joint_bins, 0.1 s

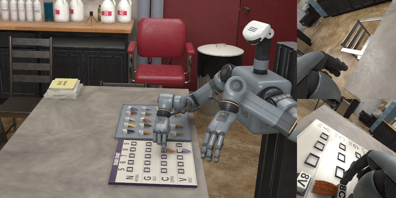R joints 26 39 -36 126 53 -67 2, 486 -4 796, 4 16 -99, 48 86 16, 11, tips 16 26 124, 25 64 124, 6 44 72, -13 40 63. L joints -11 82 35 134 64 -105 72, 434 442 1003, 0 0 -100, -71 -70 0, 96, tips 17 13 122, 29 -106 123, 6 -107 125, -18 -107 121. Torso joints 507. Base. Camera 944 1599 1633, -22 -91 -34, -97 22 2

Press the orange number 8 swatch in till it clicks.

128 128 128 128 128 128 128 36 128 127 128 128 129 128 128 128 128 128 128 128 128 128 128 128 128 128 128 255 128 128 128 128 128 128 128 128 128 128 128 128 128 128 128 128
